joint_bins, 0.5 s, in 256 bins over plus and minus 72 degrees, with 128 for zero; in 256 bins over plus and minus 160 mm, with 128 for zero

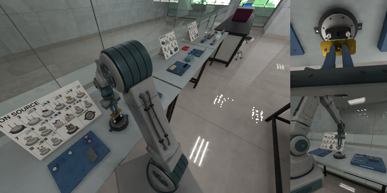R joints -28 22 -9 111 2 56 -11, 459 146 142, -13 -8 -99, 50 -87 0, 13. Torso joints 534. Base. Camera -1 120 698, 65 -26 -71, -37 -93 0

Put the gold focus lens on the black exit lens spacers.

128 129 128 128 128 128 128 19 128 128 128 128
